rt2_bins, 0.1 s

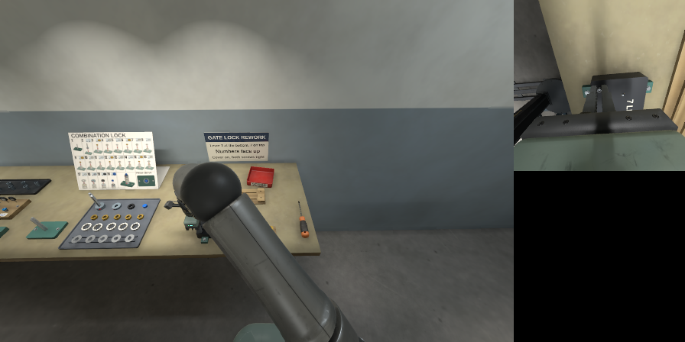R 459 393 52, 0 0 -100, 100 3 0, 8. Camera 17 151 750, 76 1 -65, 1 -100 0

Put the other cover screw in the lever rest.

0 128 128 132 128 128 128 255
